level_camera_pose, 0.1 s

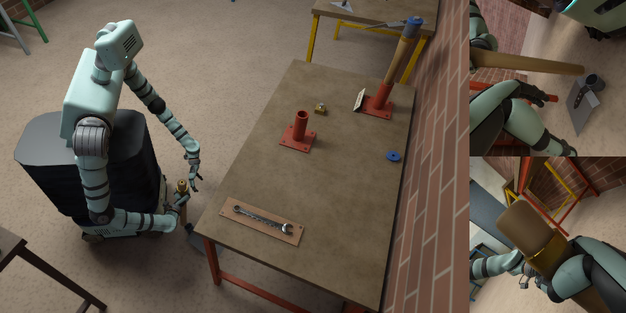R -297 1250 820, -35 1 94, 92 20 34, 0, tips 15 32 100, 18 49 101, 3 41 103. L -237 1413 938, 35 90 -24, 29 14 95, 75, tips 13 5 105, 18 -83 105, 3 -83 106. Base. Camera 1657, -2 78 62, 100 3 0
R426812455465501594592520534000t500500500i500500500m500500500 L441853485535590476529514595075t500500500i500500500m500500500 B500500500

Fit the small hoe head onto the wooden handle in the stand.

R424810453461501592591518538000t505527485i500492498m501496498
